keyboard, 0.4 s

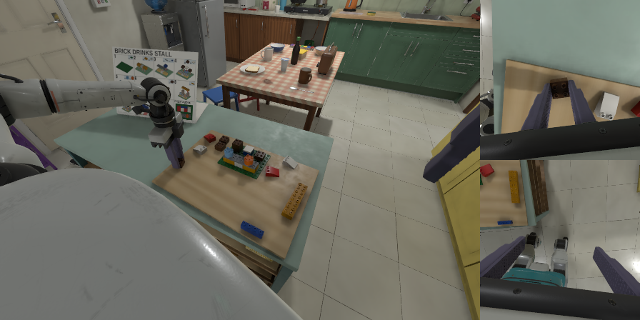R 256 142 84, 0 100 0, 75 0 -66, 128. L -222 483 471, 0 100 0, 17 0 98, 31. Base. Head 41 45. Camera 512, 0 71 70, 100 0 0

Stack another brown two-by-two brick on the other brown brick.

L> d9 r13 w1 e1 x11
